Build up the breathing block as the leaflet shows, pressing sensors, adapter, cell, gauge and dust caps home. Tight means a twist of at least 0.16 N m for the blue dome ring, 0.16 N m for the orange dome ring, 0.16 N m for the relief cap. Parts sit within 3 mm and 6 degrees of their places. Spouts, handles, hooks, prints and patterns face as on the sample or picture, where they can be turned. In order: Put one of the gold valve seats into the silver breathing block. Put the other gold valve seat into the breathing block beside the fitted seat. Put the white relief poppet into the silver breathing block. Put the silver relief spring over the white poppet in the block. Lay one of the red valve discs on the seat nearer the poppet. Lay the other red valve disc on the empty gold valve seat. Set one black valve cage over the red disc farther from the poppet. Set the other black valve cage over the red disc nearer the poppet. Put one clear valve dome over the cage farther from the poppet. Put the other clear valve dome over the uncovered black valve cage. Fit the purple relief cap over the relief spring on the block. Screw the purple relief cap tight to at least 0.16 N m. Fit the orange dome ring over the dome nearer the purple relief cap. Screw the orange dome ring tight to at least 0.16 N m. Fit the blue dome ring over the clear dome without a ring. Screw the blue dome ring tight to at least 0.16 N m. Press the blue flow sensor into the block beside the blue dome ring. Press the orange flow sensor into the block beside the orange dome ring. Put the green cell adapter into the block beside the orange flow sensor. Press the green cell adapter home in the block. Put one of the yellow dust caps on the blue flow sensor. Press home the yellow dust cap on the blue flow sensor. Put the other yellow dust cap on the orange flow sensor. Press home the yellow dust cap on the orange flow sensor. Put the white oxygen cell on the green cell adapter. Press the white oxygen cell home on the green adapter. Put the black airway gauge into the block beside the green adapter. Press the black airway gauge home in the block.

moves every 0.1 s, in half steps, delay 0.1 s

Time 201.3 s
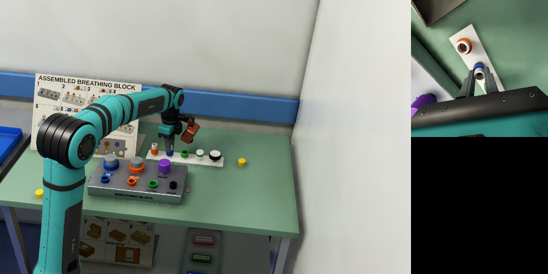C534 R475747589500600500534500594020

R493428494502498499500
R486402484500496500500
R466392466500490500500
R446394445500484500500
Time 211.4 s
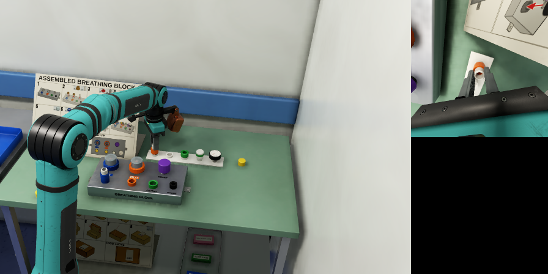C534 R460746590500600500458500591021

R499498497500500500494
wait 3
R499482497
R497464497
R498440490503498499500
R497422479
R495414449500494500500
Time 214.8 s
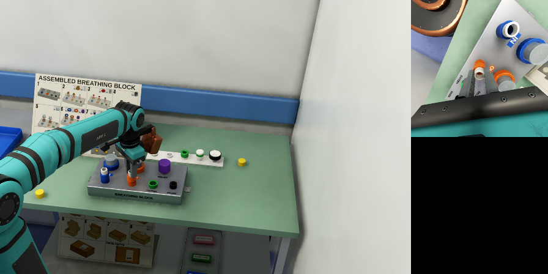C534 R446735534500600500436500576021

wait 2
R498506499
R498512499
R498520499
R498526499
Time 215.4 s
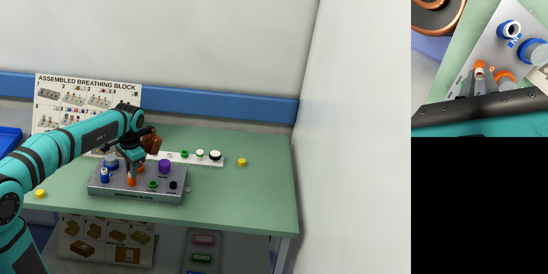C534 R446736534500600500436500576021

R501532498
R501532498
hold
R500532497
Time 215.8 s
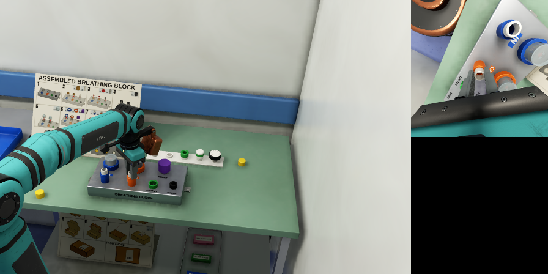C534 R446737534500600501436500576021

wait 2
R500522497
R500512497
R500504497
R500498497
hold
R500498497500500500514
hold
R500498497
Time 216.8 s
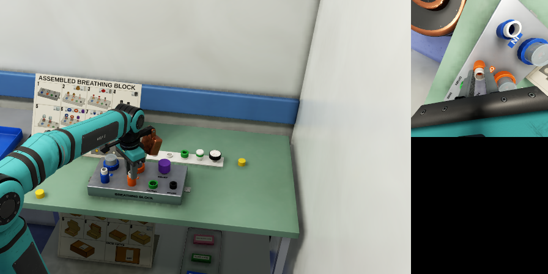C534 R446737534500600501436500576029

hold
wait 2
R500480497
R500462500
R506442505
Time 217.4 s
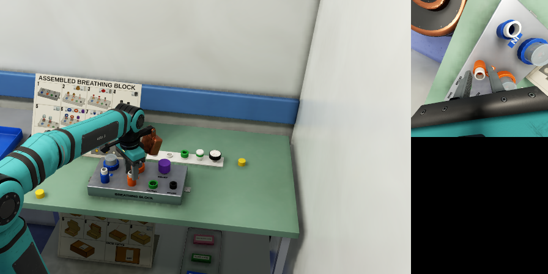C534 R446736534500600500436500576035

R514434517
R536446544
R559462573500500500512
R581488597
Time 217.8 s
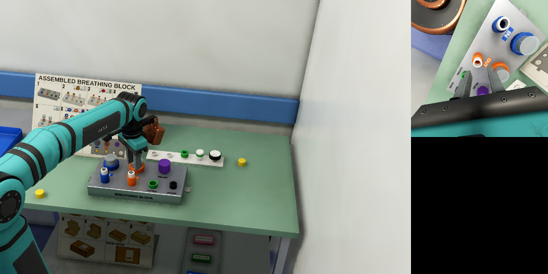C534 R449726538500600501436500576039

R590504607
R593518610
R592526611
R593532610
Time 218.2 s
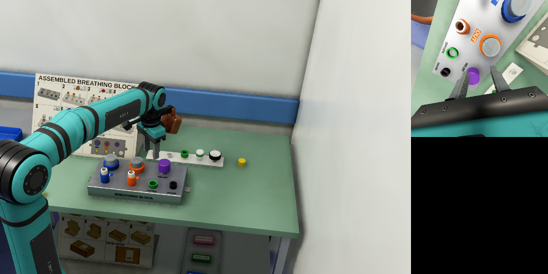C534 R463727555500600500436500576047

R590538610
R589544609
R587550605
R581554597
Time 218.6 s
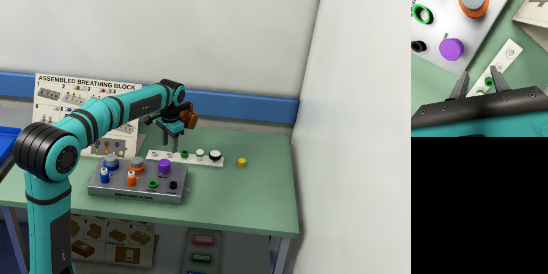C534 R477734573500600500436500576047

R568554584
R549548560
R530538536
R516524516
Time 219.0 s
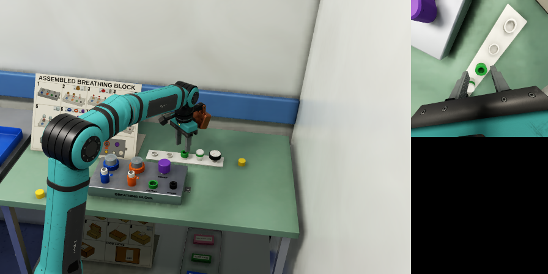C534 R488742586500600500436500576047

hold
hold
R498498499
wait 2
R497504497
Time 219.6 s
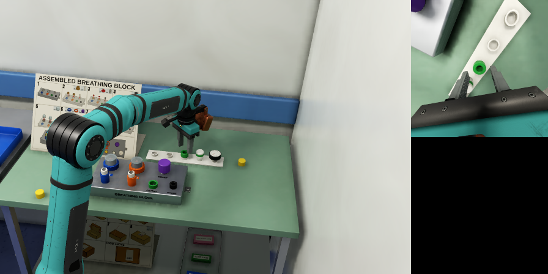C534 R490745588500600500436500576047

R497512497
R497520497
R498524499
R500524497
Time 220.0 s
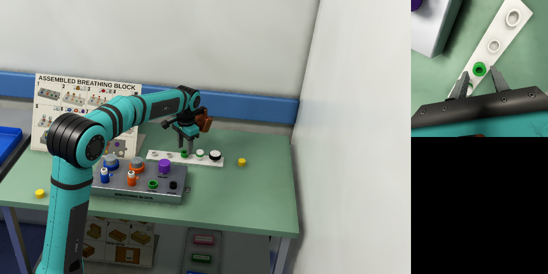C534 R489747587500600500436500576047

R500520497
R500514497
hold
R498502499
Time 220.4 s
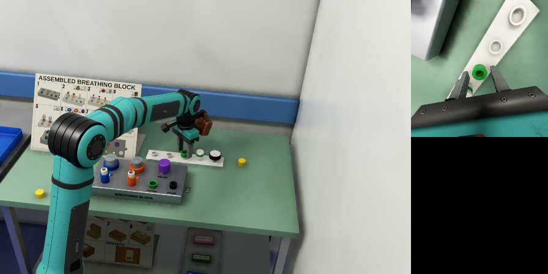C534 R489751587500600500436500576047

hold
R498498499500500500480
hold
hold
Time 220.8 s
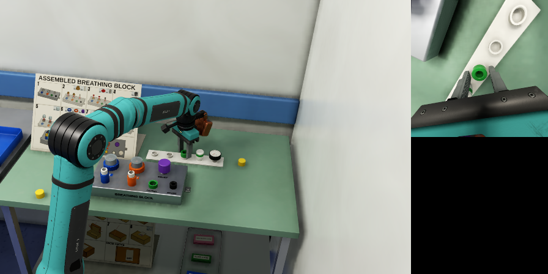C534 R489751588500600500436500576031

hold
hold
R497496497500500500496
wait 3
R500482497
R500464497
R496440492
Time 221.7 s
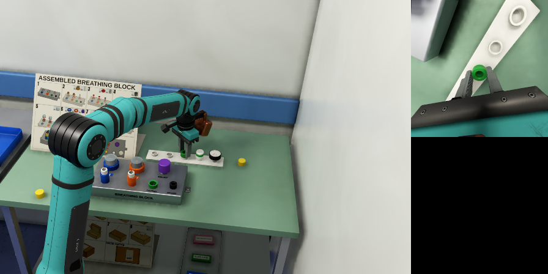C534 R489751587500600500436500576030

R490422481500498500500
R477412452500494500500
R465412423500490500500
R454420400500486500500
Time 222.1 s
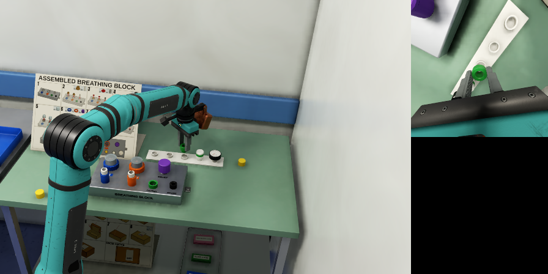C534 R488741585500600500435500576030

R446428386500486500500
R443438379500484500500
R441448374500484500500
R441460370499482499500
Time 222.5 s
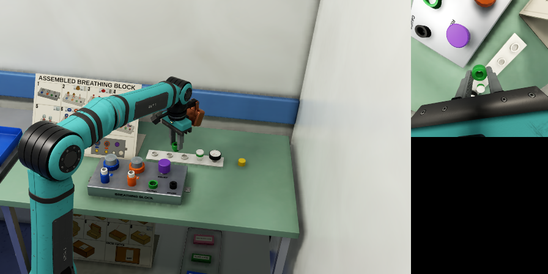C534 R481729569500600501429500571030

R441472368497482500500
R440490368497482500500
R441512374498484501500
R449540394500486500500
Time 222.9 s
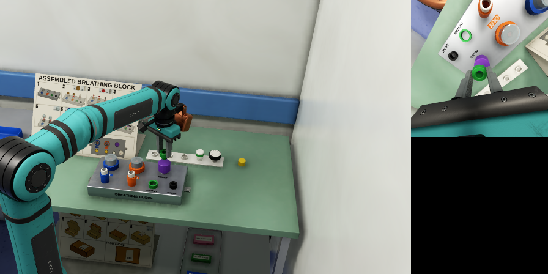C534 R471724548500600500423500563030

R463560420500490500500
R478562451500494500500
R488550474
R495528489
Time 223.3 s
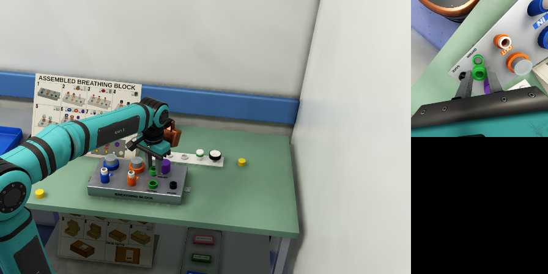C534 R465732534500600500419500558030

R497512495
hold
hold
hold
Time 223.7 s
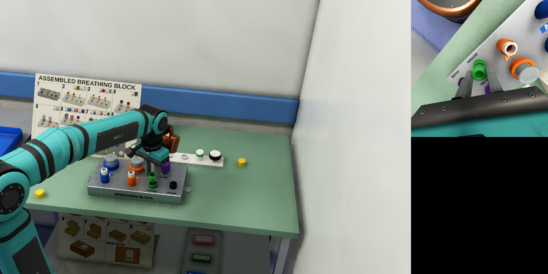C534 R464736533500600500418500558030

R500506497
R502512499
R502522499
R500524500
R499520498
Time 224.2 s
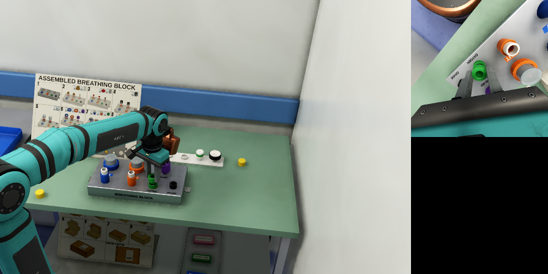C534 R464738533500600500418500558030

R499512498
hold
hold
hold
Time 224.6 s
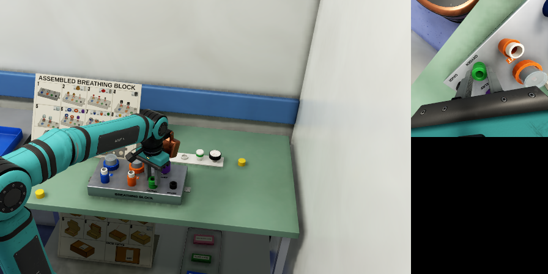C534 R464741533500600500418500558030

hold
R499498498500500500512
hold
hold
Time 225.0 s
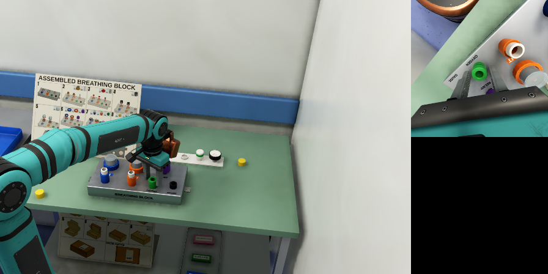C534 R464741533500600500418500558042

hold
R500490497
R500476497
R498468497
R498470497
hold
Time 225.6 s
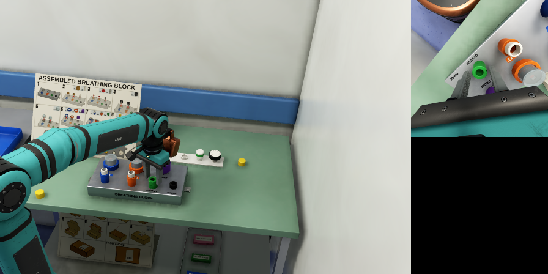C534 R464738533500600500418500558042

hold
R499494498
R499496498500500500471
hold
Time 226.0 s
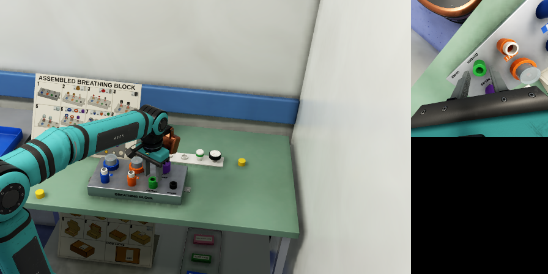C534 R464736533500600500418500558042

hold
hold
hold
R499504498
R499510498
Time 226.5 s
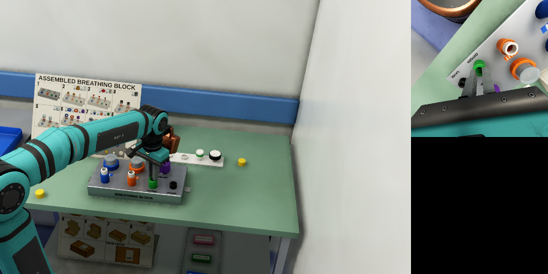C534 R464736533500600500418500558013

R499516498
R500518497
R500518497
R500522497
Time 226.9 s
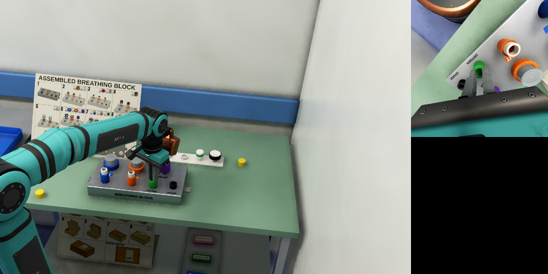C534 R464738533500600500418500558013

R499528498
R499532498
R499532498
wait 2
R499516498
R500498497
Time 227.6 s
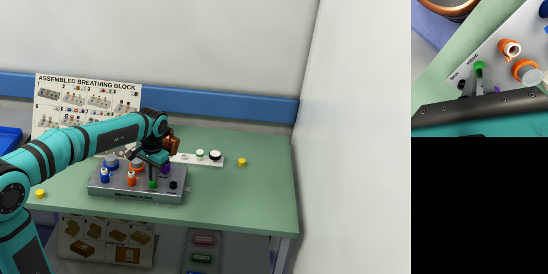C534 R464738533500600500418500558013

R500474497
R506452501
R525442514
R550450529500500500531
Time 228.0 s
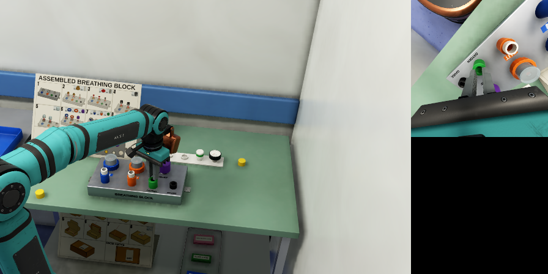C534 R465734533500600500418500558013

R581472548
R603486562
R616498570
R621504574
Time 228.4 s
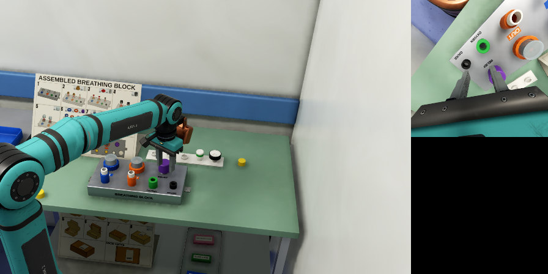C534 R477730540500600500418500558044

R624508574
R622510575
R622514575
R621516574
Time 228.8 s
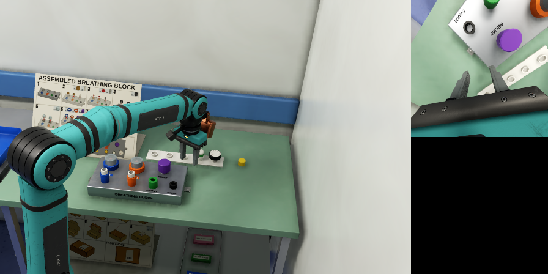C534 R497731553500600499418500558044

R621520574
R621522574
R621524574
R620528572
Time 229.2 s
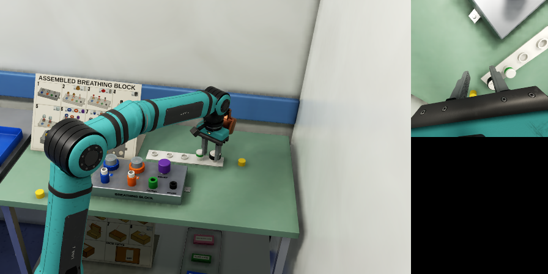C534 R516735565500600499418500558044

R617532571
R614538571
R606542562
R590546554
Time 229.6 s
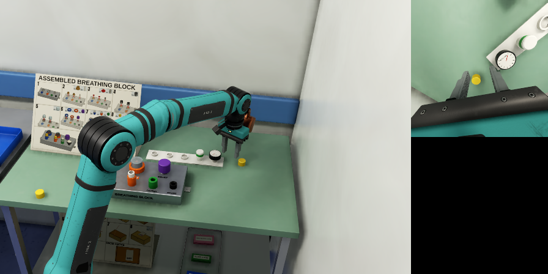C534 R535740577500600499419500558044

R563542536502498499500
R538536522
R517522510
hold
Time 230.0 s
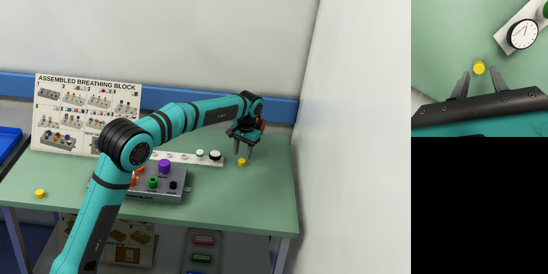C534 R546747583500600500418500557044

hold
hold
hold
R498504497
R498512497
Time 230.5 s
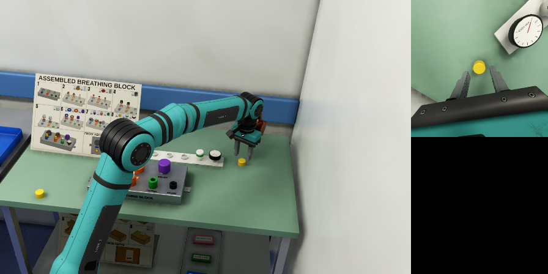C534 R546748583500600500418500557044

R499522496
R499526496
R499526498
R499520498
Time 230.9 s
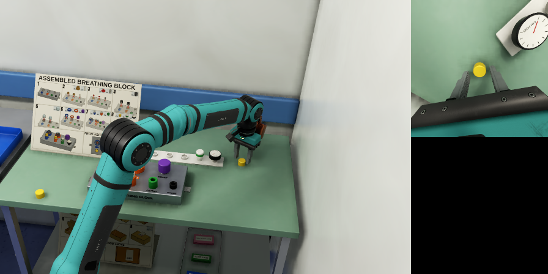C534 R546752583500600500418500557044

R499514498
R498508497
hold
hold
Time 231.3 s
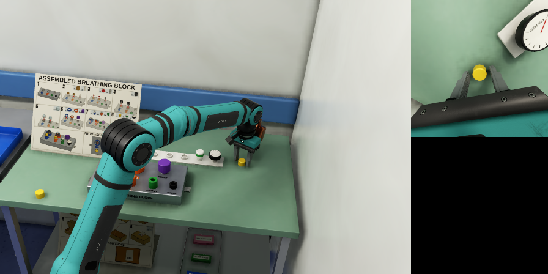C534 R546755583500600500418500557044

R499496498
R499496498500500500480
hold
hold
hold
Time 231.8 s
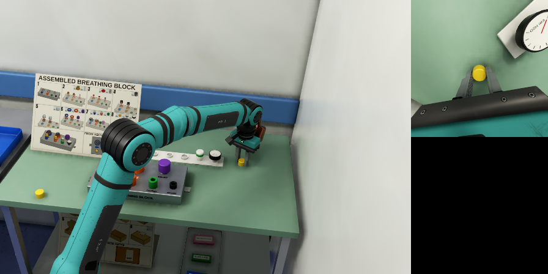C534 R546755583500600500418500557028

hold
R499496498500500500496
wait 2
R495482496
R485466493
R459446483
R430434473
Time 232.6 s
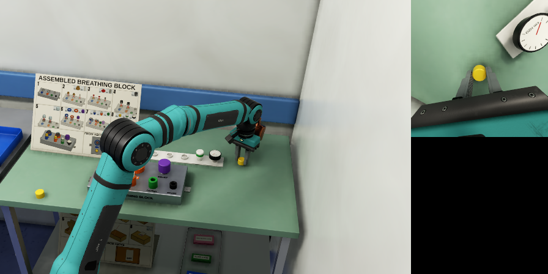C534 R545753583500600500418500557028

R402430461
R384434456
R376442452
R372450450
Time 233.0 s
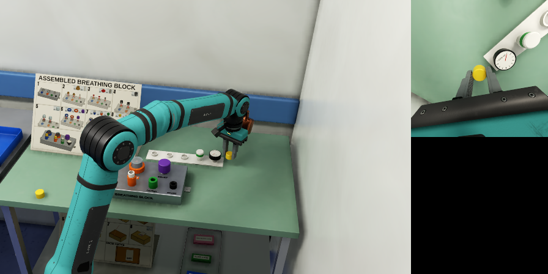C534 R530743577500600500418500557028

R370454449
R368458448
R367460449
R367464449
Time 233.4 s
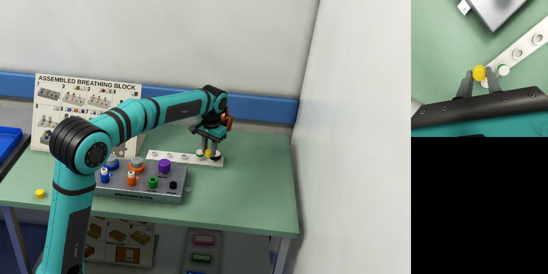C534 R510736570500600500418500557028

R367466449
R366468447
R366470447
R366472447
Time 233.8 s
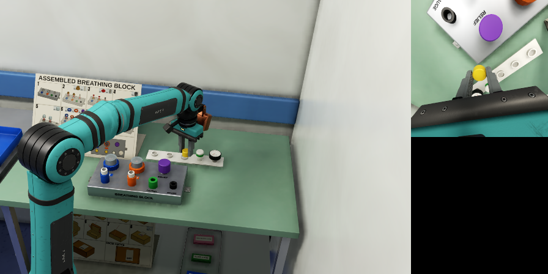C534 R489731562500600500418500557028

R366474447
R366476447
R366478447
R366480447
